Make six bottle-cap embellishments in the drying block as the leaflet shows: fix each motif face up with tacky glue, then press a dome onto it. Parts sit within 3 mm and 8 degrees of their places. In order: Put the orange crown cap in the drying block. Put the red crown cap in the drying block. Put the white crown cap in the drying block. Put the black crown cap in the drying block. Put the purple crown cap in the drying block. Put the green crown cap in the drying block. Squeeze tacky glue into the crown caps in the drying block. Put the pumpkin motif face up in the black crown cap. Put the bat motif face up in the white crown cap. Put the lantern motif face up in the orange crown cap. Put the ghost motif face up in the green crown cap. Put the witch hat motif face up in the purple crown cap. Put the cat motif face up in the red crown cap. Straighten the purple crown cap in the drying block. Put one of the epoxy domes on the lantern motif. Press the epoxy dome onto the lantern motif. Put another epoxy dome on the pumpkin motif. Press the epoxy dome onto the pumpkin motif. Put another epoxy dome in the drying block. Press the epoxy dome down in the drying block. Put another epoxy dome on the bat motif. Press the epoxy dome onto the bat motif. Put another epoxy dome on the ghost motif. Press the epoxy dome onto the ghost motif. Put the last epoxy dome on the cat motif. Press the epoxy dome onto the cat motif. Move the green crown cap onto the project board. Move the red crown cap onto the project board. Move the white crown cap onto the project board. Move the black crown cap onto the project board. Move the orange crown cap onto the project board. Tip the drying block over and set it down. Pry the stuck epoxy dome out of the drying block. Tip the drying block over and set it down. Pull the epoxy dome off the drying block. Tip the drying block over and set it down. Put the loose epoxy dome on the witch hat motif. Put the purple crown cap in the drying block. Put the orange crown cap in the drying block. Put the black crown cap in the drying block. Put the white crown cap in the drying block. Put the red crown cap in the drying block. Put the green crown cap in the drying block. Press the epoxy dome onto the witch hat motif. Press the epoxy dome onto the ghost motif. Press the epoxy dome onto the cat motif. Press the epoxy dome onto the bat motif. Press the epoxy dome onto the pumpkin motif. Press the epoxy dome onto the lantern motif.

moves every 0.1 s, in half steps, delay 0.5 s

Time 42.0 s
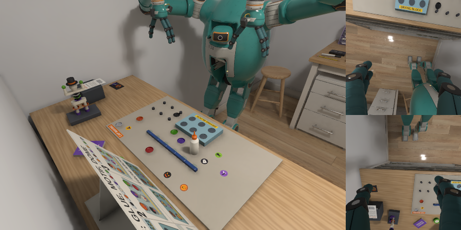C537 R480569506500600499573500432126t500425646i512574647m488574647e460543571 L571571453500600500426500567126t500575645i512426647m488426647e644527445

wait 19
B501501500
B503504499
B507509498
B511514497
B514518496
B517522496
B520525495
B522528494
B524531494
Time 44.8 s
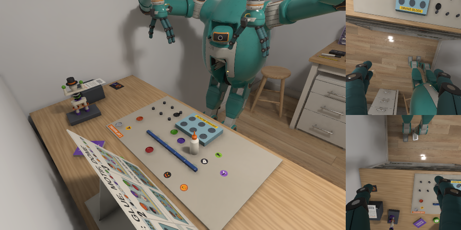C537 R480569504500600499573500431126t500425646i512574647m488574647e461543567 L571571450500600499426500568126t500575645i512426647m488426647e644527440

B526533493
B528535493
B529536493
B529536493
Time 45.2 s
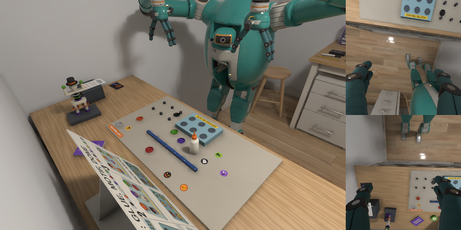C537 R482569492500600499572500430126t500425646i512574647m488574647e463543556 L571571438500600500427500569126t500575645i512426647m488426647e645527426

B529537492
B529537492
B528536492
B527534493
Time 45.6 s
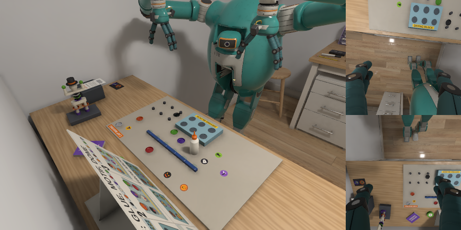C537 R483569476500600499570500429126t500425646i512574647m488574647e466543539 L572571419500600500429500570126t500575645i512426647m488426647e645527405

B525532494
B523529494
B521526494
B519524495
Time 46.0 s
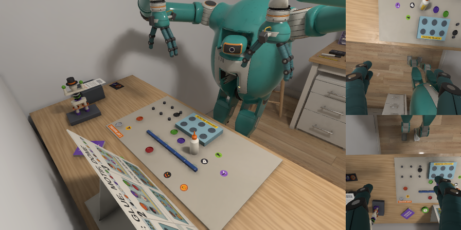C537 R484569457500600499568500427126t500425646i512574647m488574647e468543521 L571571399500600500431500572126t500575645i512426647m488426647e644527383

B516520496
B512516497
B509512498
B506508498
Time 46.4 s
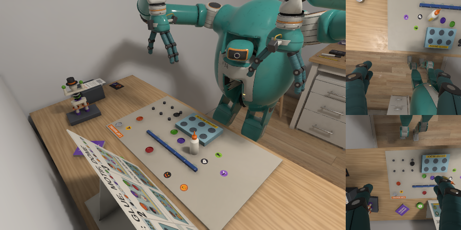C537 R485569442500600500567500426126t500425646i512574647m488574647e470543507 L571571381500600500432500573126t500575645i512426647m488426647e643527366

hold
hold
hold
hold
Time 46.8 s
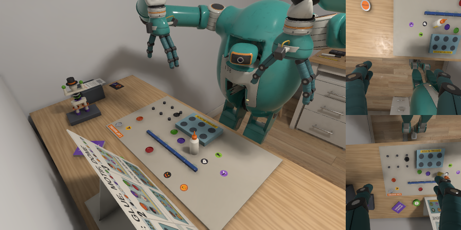C537 R485569432500600500566500425126t500425646i512574647m488574647e471543499 L570571371500600500433500574126t500575645i512426647m488426647e643527356

hold
hold
hold
hold
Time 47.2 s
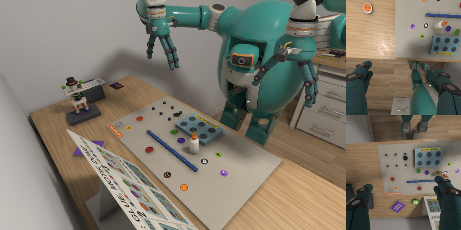C537 R485569431500600500566500425126t500425646i512574647m488574647e471543498 L570571370500600500433500574126t500575645i512426647m488426647e642527355

R493514502500504500500t500503500i500497500m500497500e499496510 L498514493500498500500t500497500i500503500m500503500
R484534499500510500500t500512500i500489500m500489500e495492520 L497534480500494500500t500488500i500512500m500512500
R472562498500518500500i500488500m500488500e494492530 L492562465500490500500t500488500i500512500m500512500
R460586498500526500500t500510499i500489499m500489499e493498531 L490584452500486500500t500490500i500511500m500511500
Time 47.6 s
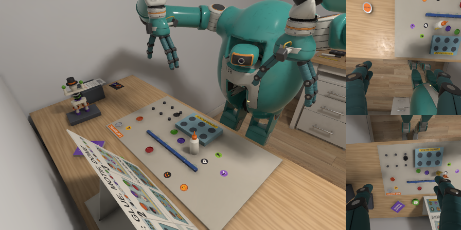C537 R485569431500600500566500425126t500425646i512574647m488574647e471543498 L570571370500600500433500574126t500575645i512426647m488426647e642527355

R453596500500530500500t500507499i500490499m500490499e494516527 L490594444500484500500t500493500i500511500m500511500
R450602500500532500500t500506500i500489500m500489500e492540517 L488598442500482500500t500494500i500511500m500511500
R449604499499532499500t500506500i500488500m500488500e493548513 L488596442499482501500t500494500i500511500m500511500
R450606500499532499500t500506500i500487498m500487498 L491592448500484500500t500494499i500511499m500511499
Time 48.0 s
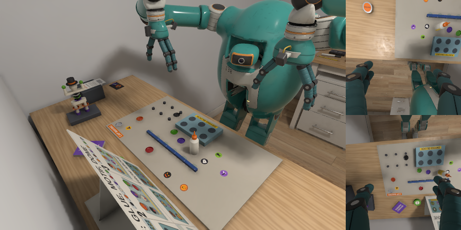C537 R483573431499600499563500422123t500429646i512569647m488569647e471542500 L570575368500600500432500573123t500571646i512430647m488430647e643528354

R450604500500532500500t500507500i500488494m500488494 L493568461499488501500t500493500i500511495m500511495
R450604500500532500500t500508500i500487488m500487488 L495542476499494501500t500492500i500512490m500512490
R453600500499530501500t500509499i500489486m500489486 L497520489t500491499i500512485m500512485
R456592500499528501500t500509496i500496493m500496493 Lt500491496i500504493m500504493
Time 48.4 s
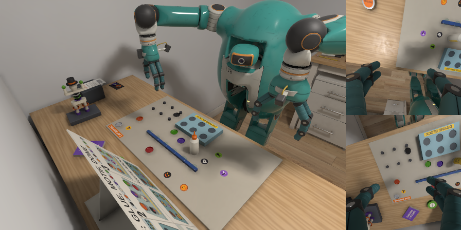C537 R473593431499600500545500411097t500441645i512555646m488555646e469546505 L567595356500600500423500564097t500559646i512445647m488445647e642536352

R467568500500522500500t500510492i500498495m500498495 Lt500491492i500504493m500504493
R479544499501514501500t500510488 Lt500491489
R490520499t500506492 Li500502497m500502497
R497506500499502501500t500503494 Lt500497494
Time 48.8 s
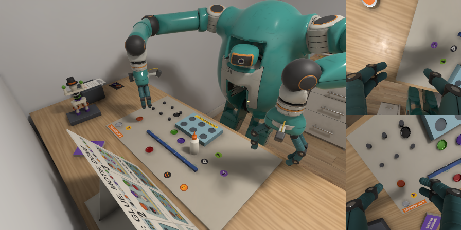C537 R462617431501600500522500402072t500449646i512538641m488538641e469558506 L566610347500600500418500557074t500551646i512460642m488460642e640542351

Rt500502496 Lt500498496
Rt500502499i500499500m500499500 Lt500497498
R500502500t500500501i500500499m500500499 Lt500500501
R500518503t500501500i500499500m500499500 Lt500499500
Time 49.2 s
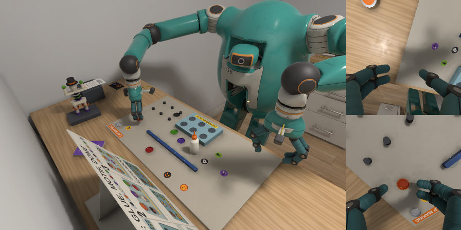C537 R454633431500600501505501400051t500463636i512532631m488532631e470566503 L565611347500600500418500557052t500537637i512468631m488468631e640543350

R499532504500498500500t500501498i500501500m500501500 Lt500499498
R499530501 L500500500
R500518500
R500508500t500500499
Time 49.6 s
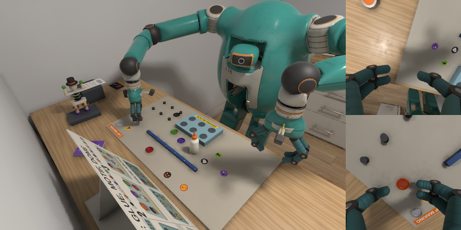C537 R454633431500600500504500400049t500466631i512532631m488532631e470566504 L565611347500600500418500557049t500534631i512468631m488468631e640543350

R500504500
hold
Rm500500501
Rt500504500i500496500m500496500
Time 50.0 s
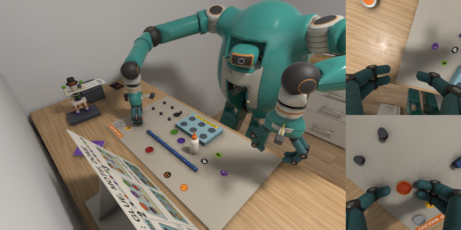C537 R454638432500600500505500400048t500467630i512532631m488532631e470569504 L565611347500600500418500557048t500533630i512468631m488468631e640543350

Rt500511500i500488500m500488500
Rt500511500
Rt500512500i500488500m500488500
Rt500509500i500490500m500490500
Ri500495500m500496500
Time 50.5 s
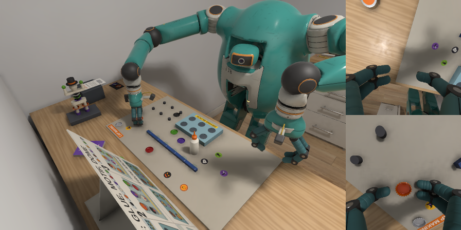C537 R454639431500600499505499400047t500467629i512532630m488532630e470569504 L566611347500600500418500557048t500533630i512468631m488468631e640543350

Rt500495499i500500499m500500499
Rt500497498i500499499m500499499
Rm500499499
Rt500503499i500496500m500496500
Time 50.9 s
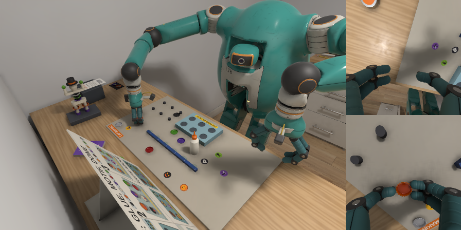C537 R454639432500600500505500400023t500479630i512519631m488519631e470569504 L566611347500600500418500557048t500533630i512468631m488468631e640543350

Ri500497500m500497500
Ri500496500m500496500
Ri500496499m500496499
hold
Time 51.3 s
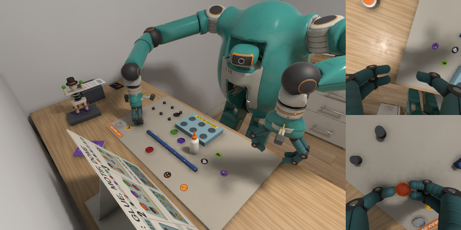C537 R454639431500600500505500400025t500476629i512519630m488519630e470569504 L566611347500600500418500557048t500533630i512468631m488468631e640543350

hold
R500482503
R501462501
R514452491500496500500
R535456480500490500500
R565474462500482500500
R593490447500474500500
R607498441501470499500
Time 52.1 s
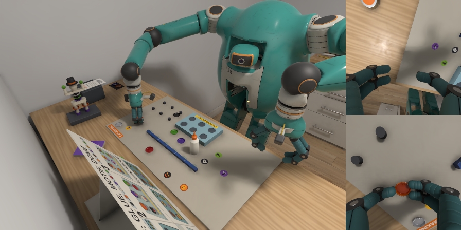C537 R454636432500600500505500400022t500477629i512516630m488517630e470567504 L565611347500600500418500557048t500533630i512468631m488468631e640543350

R610500438500468500500t500504499
R613500438500466500500e527502430
R614500440499466499500e533500427
R613498438499468499500
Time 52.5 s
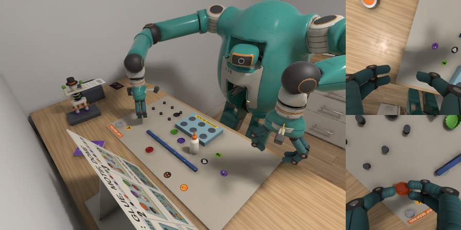C537 R465629426500600500515500401022t500477629i512516630m488516630e471566499 L565611347500600500418500557048t500533630i512468631m488468631e640543350

R611502440501470499500
R606500440500470500500
R599500444499472499500
R576498459499478499500
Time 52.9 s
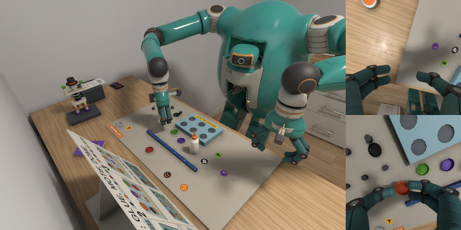C537 R489628412500600500539500408021t500478629i512516630m488516630e477566484 L565611347500600500418500557048t500533630i512468631m488468631e640542351

R547500476499486499500
R519500488
R506500497500498500500
R500500500
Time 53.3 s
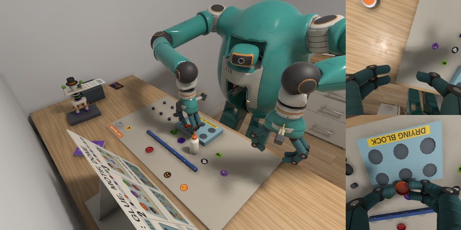C537 R513628399500600500560500420021t500478629i512516630m488516630e488568467 L565611347500600500418500557048t500533630i512468631m488468631e640542351

hold
R500504500
R500518497
R501532496
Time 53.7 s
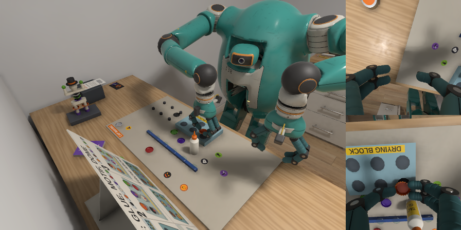C537 R522628394500600500566500425021t500478629i512516630m488516630e492568462 L565611347500600500418500557048t500533630i512468631m488468631e640542351

R503528497
R501514499
hold
hold
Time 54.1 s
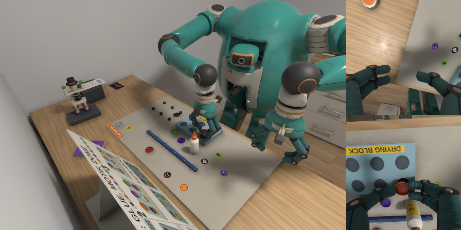C537 R522629394500600500567500425021t500478629i512516630m488516630e492569462 L565611347500600500418500557048t500533630i512468631m488468631e640542351

hold
Rt500502499i500499500m500498500
Rt500500501i500499500m500499500
Rt500498500i500502500m500502500
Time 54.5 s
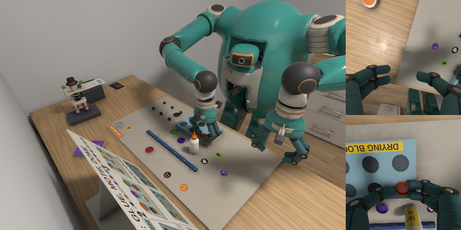C537 R522634393500600500567500425021t500478629i512516630m488516630e493571462 L566611347500600500418500557048t500533630i512468631m488468631e640542351

Rt500497500i500503500m500503500
Rt500495500i500505500m500505500
Rt500492500i500510500m500510500
Rt500487502i500513500m500516500
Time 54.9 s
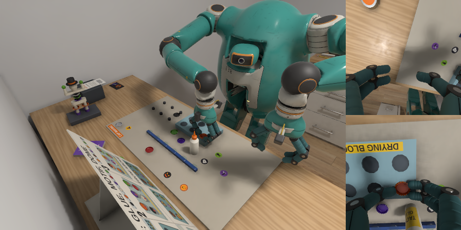C537 R522634393500600500567500425021t500478629i512516631m488517631e493571462 L566611347500600500418500557048t500533630i512468631m488468631e640543351

Rt500487503i500511500m500516500
Rt500489503m500514500
R499502501m500503500
Rm500498500
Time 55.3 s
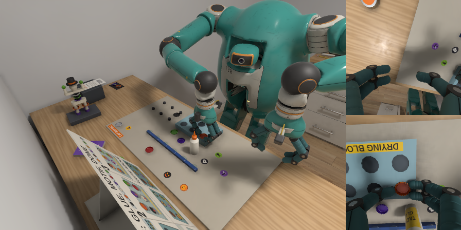C537 R522634393500600500567500425026t500475629i512519630m488519630e493571462 L565611347500600500418500557048t500533630i512468631m488468631e640543351

Rt500496502m500495500
R497502500t500498503
hold
R497492500t500499502
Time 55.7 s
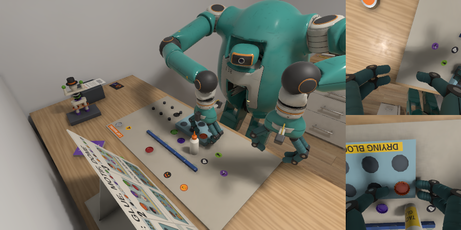C537 R522634393500600500567500425053t500464630i512531631m488536630e493571462 L566611347500600500418500557048t500533630i512468631m488468631e640542351

R497474500t500499502
R493448499497502500500t500503499e489466503
R484426496499506501500t500505497e487452502
R467414494500512500500t500505497
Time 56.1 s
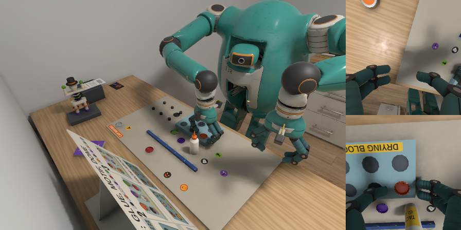C537 R522633393500600500567500425053t500462631i512532631m488533630e493570462 L566611347500600500418500557048t500533630i512468631m488468631e640543351

R447414489501520499500
R434426485501524499500
R430454484500524500500
R429490483500526500500
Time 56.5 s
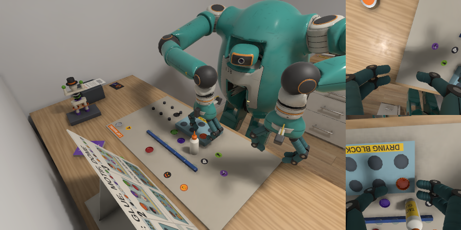C537 R521627393500600499566500425053t500462633i512532631m488532630e492567462 L565611347500600500418500557048t500533630i512468631m488468631e640543351

R427526484501526501500
R427550484501526501500
R429558483499526501500
R429558483499528501500
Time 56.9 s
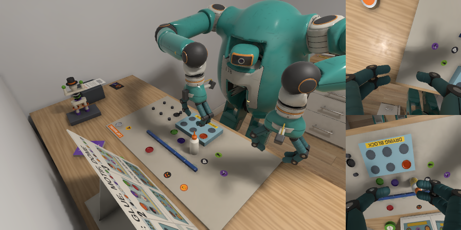C537 R509608390501600499553499415048t500467630i512532631m488532630e490556463 L565611347500600500418500557048t500533630i512468631m488468631e640543351

R429560483500526500500
R437550485499522501500
R456536489499516501500
R469526490499512501500
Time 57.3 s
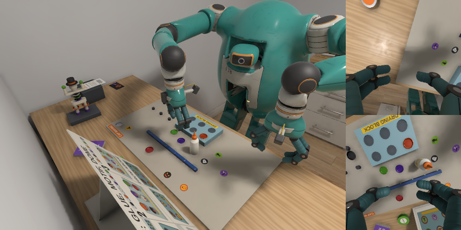C537 R493614387500600500535500407048t500467630i512532631m488532630e491560461 L565611347500600500418500557048t500533630i512468631m488468631e640543350

R473522491499510501500
R479516494500508503500e571496454
R489510498e561494461
Re526498484
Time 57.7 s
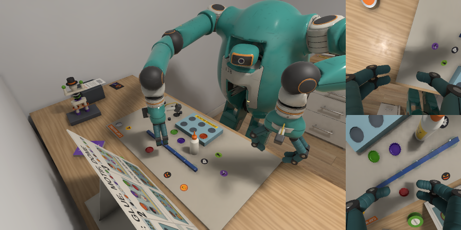C537 R479626384501600500518500402048t500467630i512532631m488532630e498564456 L565611347500600500418500557048t500533630i512468631m488468631e640543350

R499502501500500500500
hold
hold
R500502500
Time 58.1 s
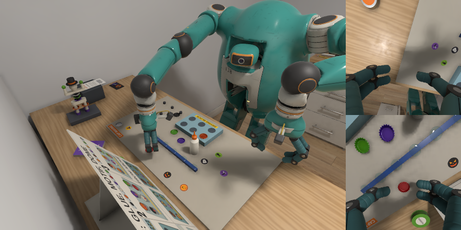C537 R474630383500600500511500401048t500467630i512532631m488532630e510563448 L565611347500600500418500557048t500533630i512468631m488468631e640542351

R499504501
hold
hold
hold
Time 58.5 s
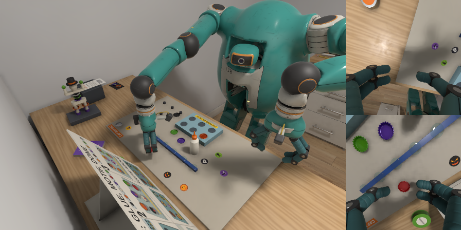C537 R473630383500600500511500401048t500467630i512532631m488532630e511563447 L565611347500600500418500557048t500533630i512468631m488468631e640543351

R499506501500502500500
R499508501
hold
hold
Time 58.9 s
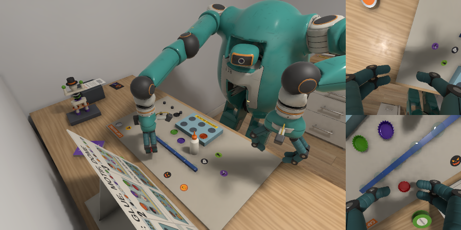C537 R473631383500600500511500401048t500467630i512532631m488532630e511564447 L565611347500600500418500557048t500533630i512468631m488468631e640543351

R499504501
hold
hold
R500500500
hold
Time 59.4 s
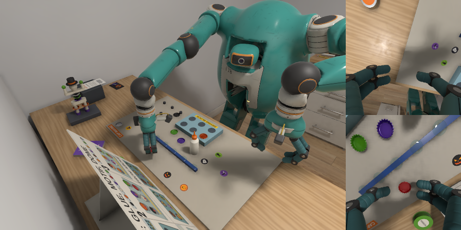C537 R473632383500600500510500401048t500467630i512532631m488532630e511564448 L565611347500600500418500557048t500533630i512468631m488468631e640543351

hold
R499506501500502500500e493504504
Re493504504
hold
hold
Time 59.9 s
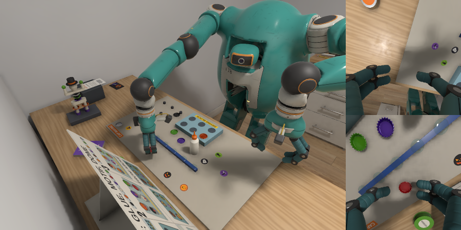C537 R473632384500600500510500401048t500467630i512532631m488532630e511565448 L565611347500600500418500557048t500533630i512468631m488468631e640543351

R500504500t500503499i500496500m500496500
Rt500511499i500488500m500488500e508502497
Rt500511500i500488500m500488500
Rt500512500i500488500m500488500
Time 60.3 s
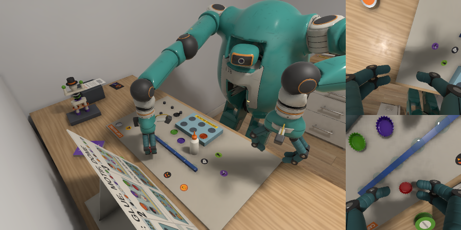C537 R473633384500600500509500400048t500467630i512532631m488532630e510565448 L565611347500600500418500557048t500533630i512468631m488468631e640543351

Rt500509500i500495500m500493500
Rt500507500i500495500m500495500
Rt500497500i500499500m500499500
Rt500496499i500496499m500497499
Rt500502500i500497500m500497500
